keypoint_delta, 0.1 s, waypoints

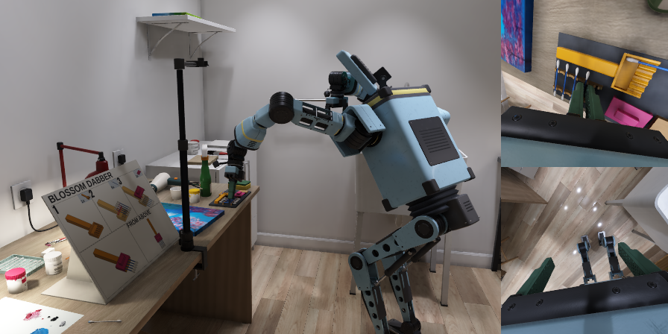R 417 258 2024, 0 100 0, 78 0 62, 110. L -86 530 1696, -12 91 -41, 26 42 87, 6. Base. Camera 556, 0 23 97, 100 1 0

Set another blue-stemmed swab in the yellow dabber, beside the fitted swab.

R500500500 L500500500498497495502503505 B500500500
